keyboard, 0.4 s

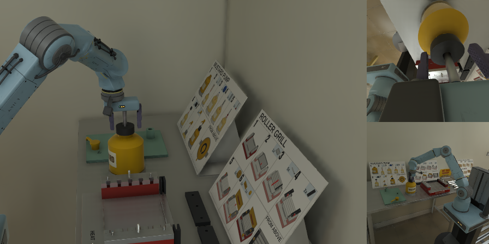R -209 610 1387, 0 100 0, 98 0 20, 72. Base. Camera 784, 0 39 92, 100 -1 0

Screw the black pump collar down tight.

> d4 w1 x18
